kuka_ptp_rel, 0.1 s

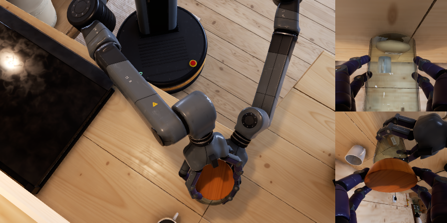R joints 93 9 -68 36 -113 71 101, 923 -10 236, 55 15 -82, -25 97 0, 94, tips 23 -57 176, 22 56 176, -22 57 176, -22 -58 176. L joints 89 24 -118 54 -11 18 20, 934 -5 68, 61 -61 -51, 71 70 0, 103, tips 22 63 176, 22 -59 176, -22 -58 176, -22 64 176. Torso joints 598. Camera 945 -141 1101, -27 5 -96, 20 98 -1

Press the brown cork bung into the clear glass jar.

R: PTP_REL {A1 0.29, A2 -1.82, A3 0.29, A4 -3.52, A5 0.08, A6 -0.85, A7 -1.59}
R: GRIP(79.5)
L: PTP_REL {A1 0.01, A2 -0.07, A3 -0.04, A4 -0.05, A5 0.00, A6 0.00, A7 0.03}
L: GRIP(88.1)
